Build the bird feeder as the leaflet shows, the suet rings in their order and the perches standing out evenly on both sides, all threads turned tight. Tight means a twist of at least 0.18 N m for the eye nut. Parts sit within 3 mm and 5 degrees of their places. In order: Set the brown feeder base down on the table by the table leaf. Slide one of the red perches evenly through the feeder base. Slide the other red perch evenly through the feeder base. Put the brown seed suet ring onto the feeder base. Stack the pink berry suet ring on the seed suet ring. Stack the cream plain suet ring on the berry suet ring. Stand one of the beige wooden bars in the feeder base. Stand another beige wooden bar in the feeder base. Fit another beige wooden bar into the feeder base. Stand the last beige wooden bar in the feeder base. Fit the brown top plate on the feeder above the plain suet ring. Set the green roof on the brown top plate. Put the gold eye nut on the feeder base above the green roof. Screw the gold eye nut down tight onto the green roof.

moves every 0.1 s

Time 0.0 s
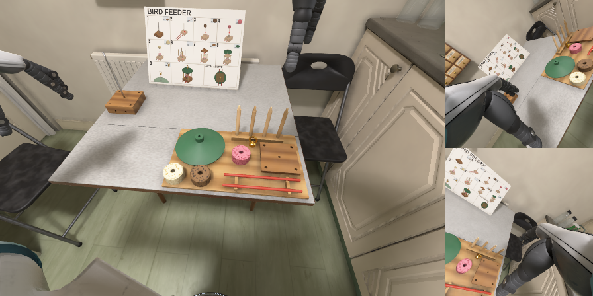C550 R529527324500600500540500592096t515488623i521606624m504606625e577498260 L412553319500600500460500408096t515512623i521394624m504394625e369554257 E523550

hold
E509500
E532500
E563500
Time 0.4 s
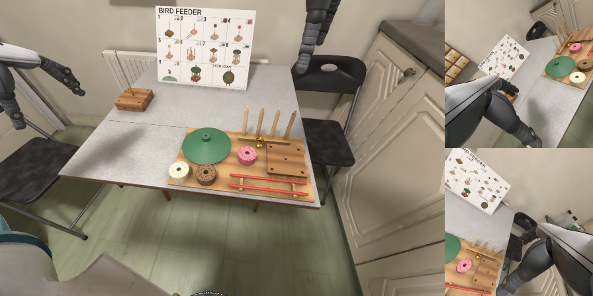C550 R537527321500600500547500588096t515488623i521606624m504606625e580498254 L419553325500600500453500412096t515512623i521394624m504394625e371554267 E527550

E596500
E621499
E636499
E637499
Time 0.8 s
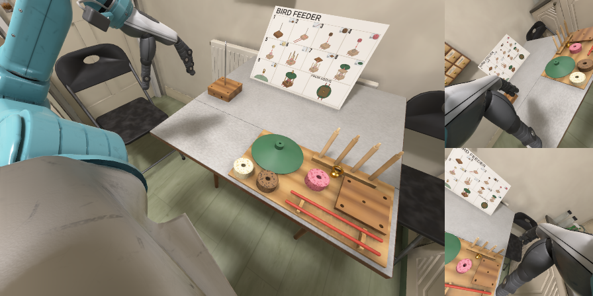C550 R578527290500600500585500553096t515488623i521606624m504606625e581498210 L478553352500600500415500447096t515512623i521394624m504394625e408554326 E558549

E625500
E600500
E566500
hold
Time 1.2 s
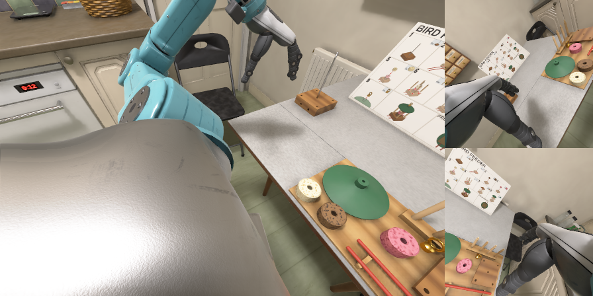C550 R596527252500600500599500514096t515488623i521606624m504606625e567498178 L531553350500600500401500486096t515512623i521394624m504394625e455554355 E582549

hold
hold
hold
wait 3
R499498500 L500498500
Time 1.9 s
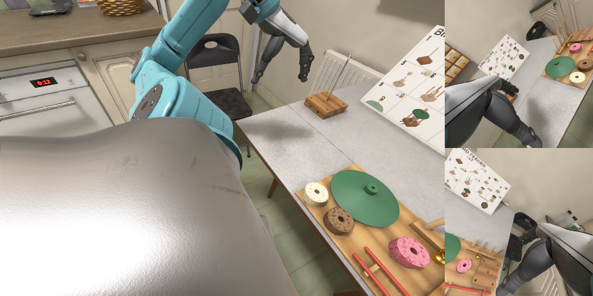C550 R597527250500600500599500511096t515488623i521606624m504606625e565498176 L534553349500600500401500489096t515512623i521394624m504394625e459554356 E583549

R499492500e502502503 L499492500e506499502
R498484500e502501505 L499485500e507494502
R498478500500500499500e499495505 L499479500500500499500e505486502
R499474499e497491506 L499475500e506482503
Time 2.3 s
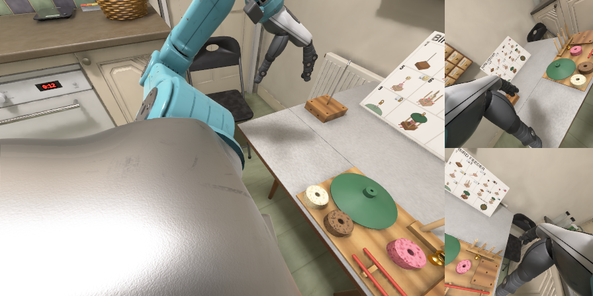C550 R599526250501600500599499511096t515488623i521606624m504606625e568503178 L536553349501600500401501489096t515512623i521394624m504394625e464557357 E583549

R500473500e496489507 L499472500e508479504
R500474501e494486506 L500473500e505477503
R500478500e494485504 L500477500e501478502
R500480500e495486503 L500480500e501480501
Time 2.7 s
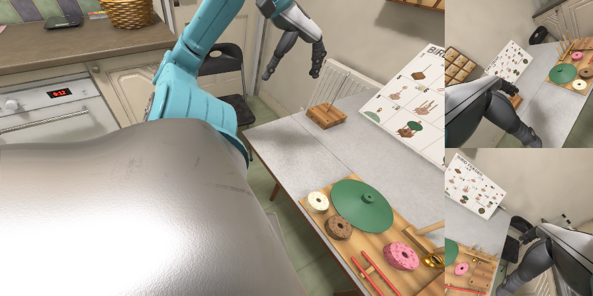C549 R603525250501600500599499511096t515488623i521606624m504606625e571507181 L541551350501600500401501489096t515512623i521394624m504394625e471557359 E583549

R500480500e495487504 L501480500e501481501
R501480500e495486504 L501480500e501480501
R501481500e495487504 L500481499e500481501
R500483500e496489503 L500483500e500483500
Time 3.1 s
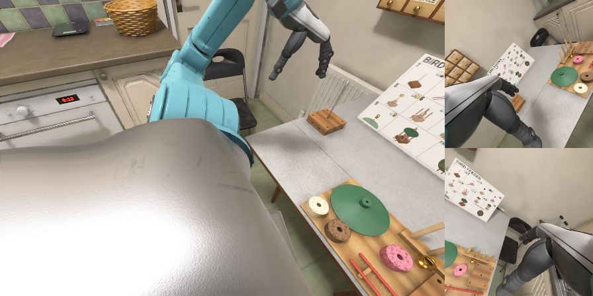C549 R607525251501600500599499511096t515488623i521606624m504606625e572510183 L545551350501600500401501489096t515512623i521394624m504394625e475557360 E583549

R500482500e496488504 L501482500e501482500
R501481500e495488505 L501481500e501481500
R501483500e496490506 L500481500e502482500
R501487500500500501500e497493505 L501485500e502485499
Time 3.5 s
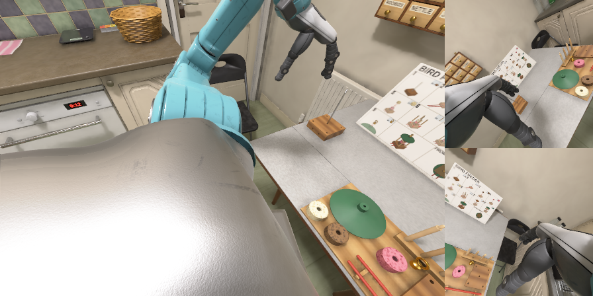C549 R611526251501600500599499511096t515488623i521606624m504606625e574513186 L549552351501600500401501489096t515512623i521394624m504394625e479558360 E583549

R502492501e498497505 L501491500500500501500e502491498
Re500503504 Le502498499
hold
L501500500
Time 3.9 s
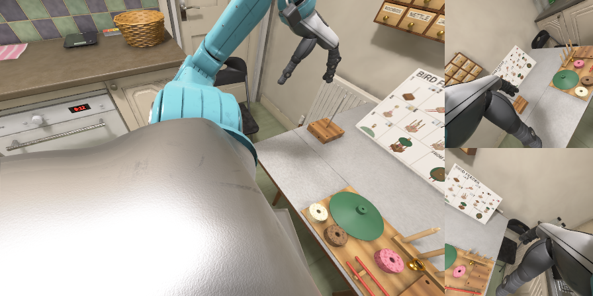C549 R613529251500600500599500511096t515488623i521606624m504606625e575518187 L550554351500600500401500489096t515512623i521394624m504394625e481560360 E583549

hold
hold
B500501501
R500500500 B502507505
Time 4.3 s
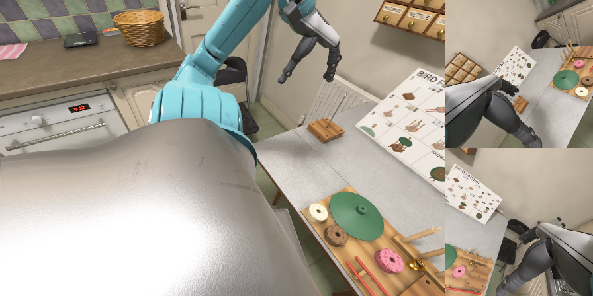C549 R613528251500600500599500511096t515488623i521606624m504606625e575518188 L550554351500600500401500489096t515512623i521394624m504394625e481560360 E583549

B504516512
B505526520
B507535527
B509543532
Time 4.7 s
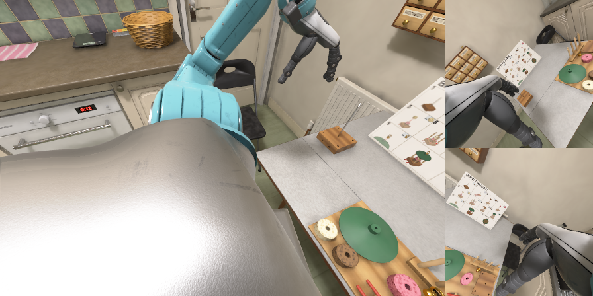C549 R613528251500600500599500511096t515488623i521606624m504606625e575518188 L550554351500600500401500489096t515512623i521394624m504394625e481560360 E583549

B510550537
B511556541
B511560545
B511563548
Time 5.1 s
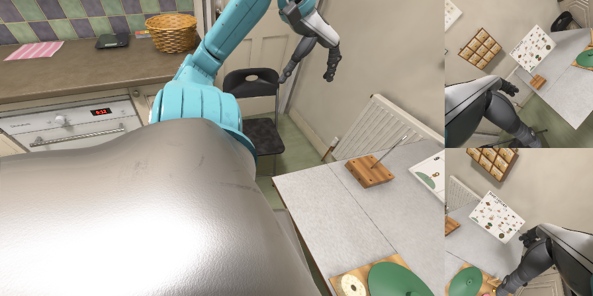C549 R613528251500600500599500511096t515488623i521606624m504606625e576518193 L550554351500600500401500489096t515512623i521394624m504394625e479560364 E583549

B512564549
B512565549
B512564548
B512561546
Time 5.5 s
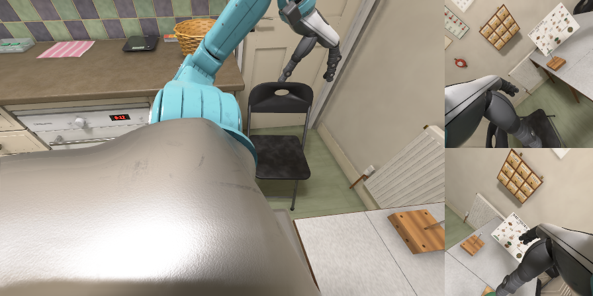C550 R613528251500600500599500511096t515488623i521606624m504606625e575517187 L550554351500600500401500489096t515512623i521394624m504394625e481560360 E583549

B511557543
B510552540
B509546535
B508539529
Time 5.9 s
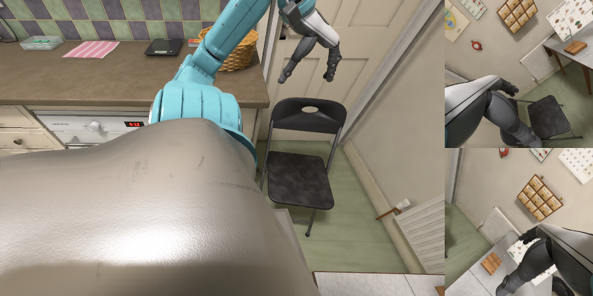C550 R613528251500600500599500511096t515488623i521606624m504606625e575517187 L550554351500600500401500489096t515512623i521394624m504394625e481560359 E583549

B506531523
B504521516
B503512509
hold
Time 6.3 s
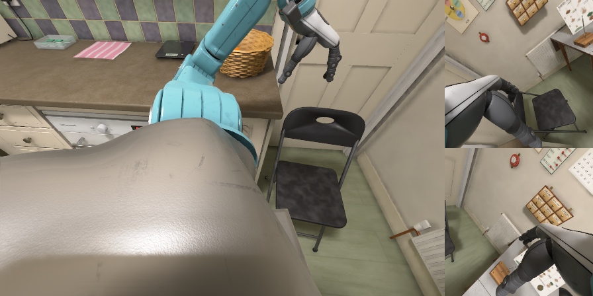C550 R613528251500600500599500511096t515488623i521606624m504606625e575517187 L550554351500600500401500489096t515512623i521394624m504394625e481560359 E583549

hold
L500500499
hold
hold
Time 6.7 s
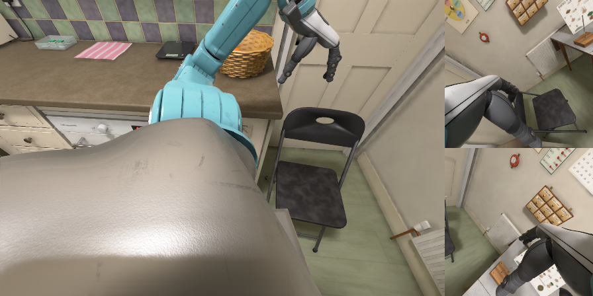C549 R613528251500600500599500511096t515488623i521606624m504606625e575518188 L550554351500600500401500489096t515512623i521394624m504394625e481560360 E583549

hold
hold
hold
E491499
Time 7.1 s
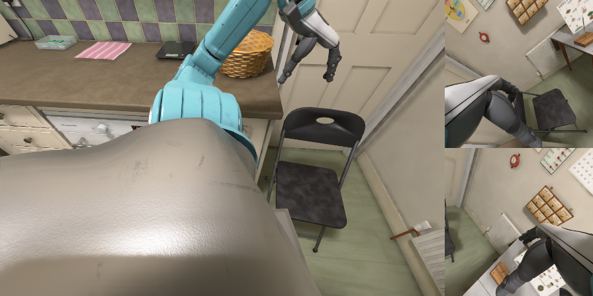C549 R613528252500600500599500511096t515488623i521606624m504606625e575518188 L550554351500600500401500489096t515512623i521394624m504394625e481560360 E583549

E474498
E450497
E424495
E399493
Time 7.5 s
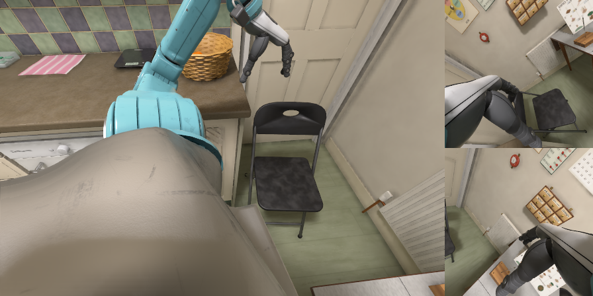C549 R605529277500600500594500534096t515488623i521606624m504606625e583518206 L520554359500600500406500466096t515512623i521394624m504394625e451560352 E569548

E376491
E357490
E342489
E333489
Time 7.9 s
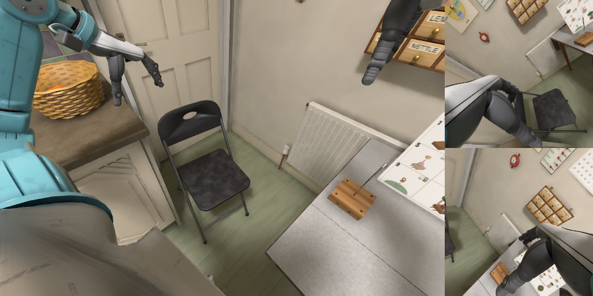C546 R555530330500600500555500583096t515488623i521606624m504606625e579519260 L438555346500600500445500417096t515512623i521394624m504394625e387561298 E533546

E329489
E329489
E335489
E346489
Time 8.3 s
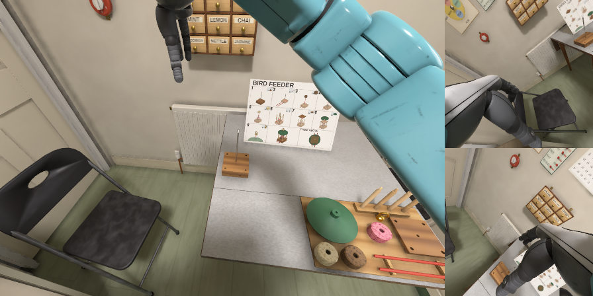C543 R470531340500600500484500599096t515488623i521606624m504606625e536520306 L374556272500600500517500401096t515512623i521394624m504394625e369562202 E490543

E362490
E382492
E406494
E433496
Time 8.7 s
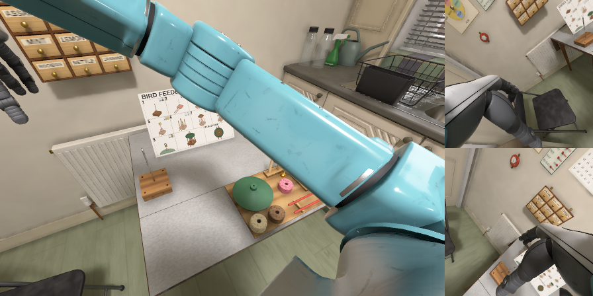C541 R418531311500600500438500578096t515488623i521606624m504606625e493521313 L368557205500600500563500422096t515512623i521394624m504394625e398563142 E461541

E461497
hold
hold
hold
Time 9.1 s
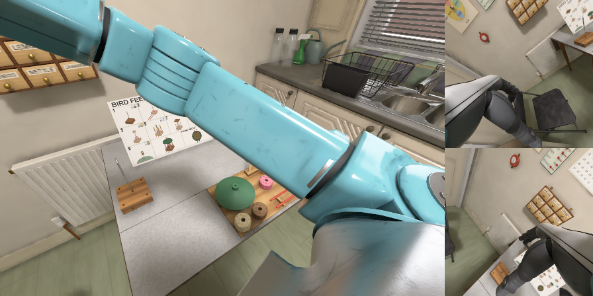C541 R411532303500600500430500572096t515488623i521606624m504606625e484521312 L371557192500600500570500428096t515512623i521394624m504394625e406563132 E455541

hold
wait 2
R500499502499500501500
R501500505499501502500e506498507
R503509511498501503500e513500516
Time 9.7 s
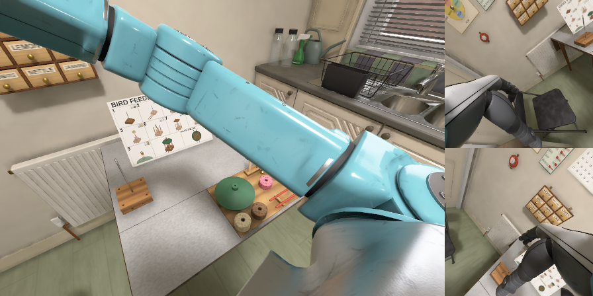C541 R411532304498600499431499572096t515488623i521606624m504606625e485521314 L371557192500600500570500428096t515512623i521394624m504394625e406563132 E455541

R505521519497501504500e519507525
R506533526496502505500e525513531
R507539530495502505500e528521532
R508542531494502506500e528529530
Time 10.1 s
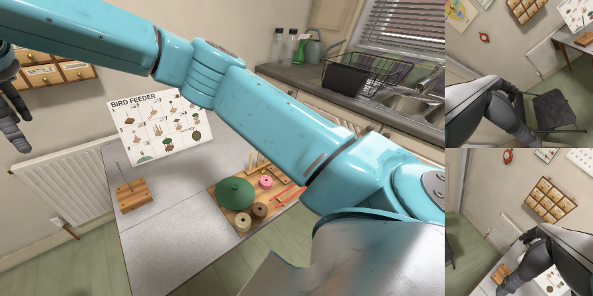C541 R414546315491599493433499574096t515488623i521606624m504606625e495526325 L371557192500600500570500428096t515512623i521394624m504394625e406563132 E455541

R508543530495502506500
R507543531495502506500
R507543532495502506500e525539517
R508543532495502506500
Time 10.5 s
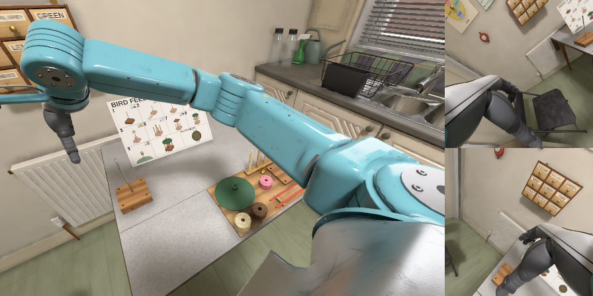C541 R417565328481597486435498576096t515488623i521606624m504606625e507541335 L371557192500600500570500428096t515512623i521394624m504394625e406563132 E455541

R508542532495502506500
R508541533494502507500
R509541534494503508500
R510541534493504509500
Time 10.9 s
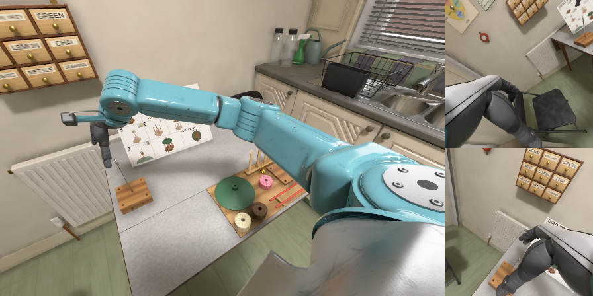C541 R420582342470593479438498579096t515488623i521606624m504606625e519555339 L371557192500600500570500428096t515512623i521394624m504394625e406563132 E455541

R511541534492504510500
R511544531491504511500e530525500
R511546527492504511500
R510549522493503509500
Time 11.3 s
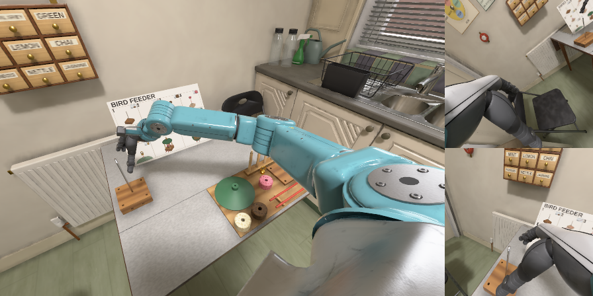C541 R424601354455584470443499582096t515488623i521606624m504606625e531566338 L371557192500600500570500428096t515512623i521394624m504394625e406563132 E455541

R508550518495502507500
R506551515496502506500
R505549514496502506500
R504543511496502505500
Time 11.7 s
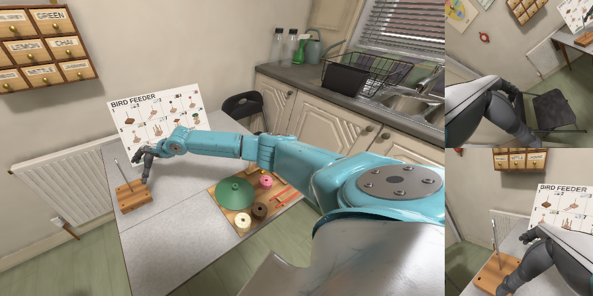C541 R427622361447578466445499583096t515488623i521606624m504606625e534576334 L371557192500600500570500428096t515512623i521394624m504394625e406563132 E455541

R503536508497502504500
R499526503498502503500e494507494
R496516499498501502500
R496507499
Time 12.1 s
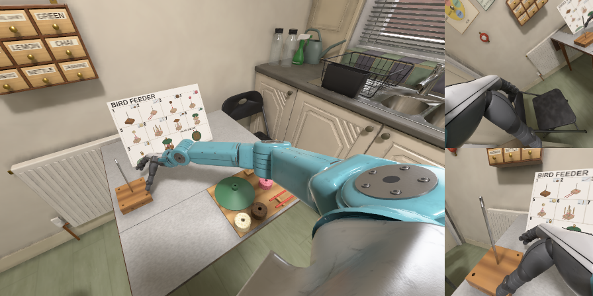C541 R426632362444574464446500584096t515488623i521606624m504606625e532580332 L371557192500600500570500428096t515512623i521394624m504394625e406563132 E455541

R498503499
hold
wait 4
Rt500499500i500502500
Rt500493497i500508496m500504498
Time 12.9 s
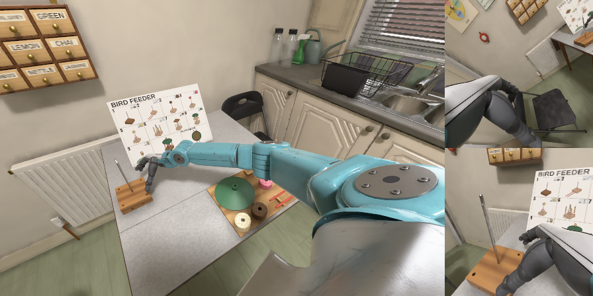C541 R425632362444574464446500584096t515488623i521606624m504606625e531581331 L371557192500600500570500428096t515512623i521394624m504394625e406563132 E455541

Rt498486492i500516491m500513492
Rt500481488i500521486m500516489
Rt500483487i500519485m500515488
Rm500511491
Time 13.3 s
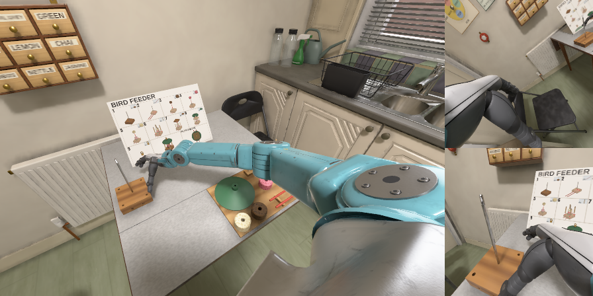C541 R425632362444574464446500584096t515469612i521625613m504622615e531581331 L371557192500600500570500428096t515512623i521394624m504394625e406563132 E455541

Rt501495495m500508494
Rt499498498
Rt500499498
R497504498t500505504i500493505m500494505
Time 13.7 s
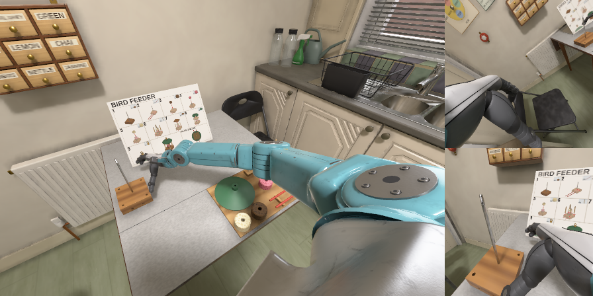C541 R425632362444574464446500584096t514464607i521630607m504630609e531581331 L371557192500600500570500428096t515512623i521394624m504394625e406563132 E455541

R492511494t501511509i500489509m500490509
R488516491t501505505i500498501m500499500
R486518490t500499499i500500501m500499501
R485520490t500501500i500497503m500496503
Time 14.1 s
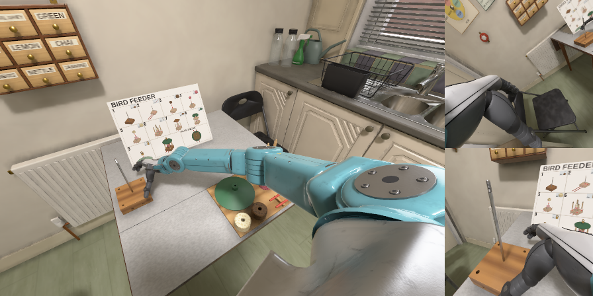C541 R421638358444574464446500584096t515470612i521624612m504625613e526583329 L371557192500600500570500428096t515512623i521394624m504394625e406563132 E455541

R485520491t500502501i500495504m500495504
R486518492t500507506i500493505m500494504
R488515493t500507505
R492511495t500501501i500496502m500498501
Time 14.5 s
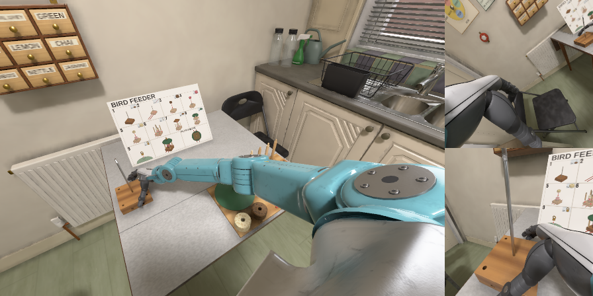C541 R415646355444574464446500584096t515476617i521618617m504618618e517586323 L371557192500600500570500428096t515512623i521394624m504394625e406563132 E455541

R496505498t500496497i500497502m500498502
Rt499500500i500498501m500498502
Rt500504502m500499500
R500500500t500507503i500496502m500498500
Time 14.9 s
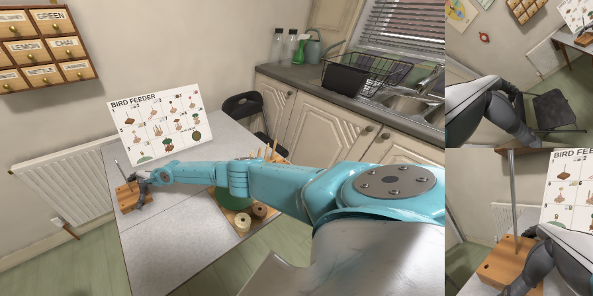C541 R414647354444574464446500584096t515476617i521615619m504616620e515586322 L371557192500600500570500428096t515512623i521394624m504394625e406563132 E455541

Rt500501500i500498501m500497501
Rt500503502i500496503m500496503
Ri500496503
Rt500503502i500495503m500496503
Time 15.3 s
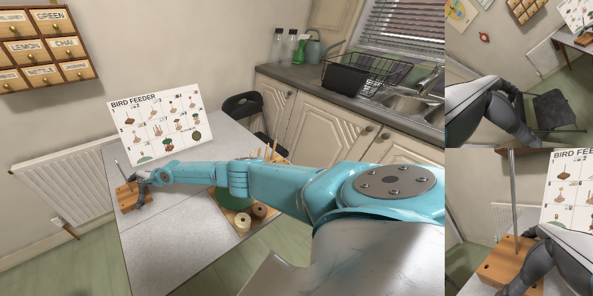C541 R414647354444574464446500584096t515480619i521612621m504612622e515586322 L371557192500600500570500428096t515512623i521394624m504394625e406563132 E455541

Rt500503502i500499500m500496503
Rt500505503m500495503
Rt500501500m500495502
Rm500494501
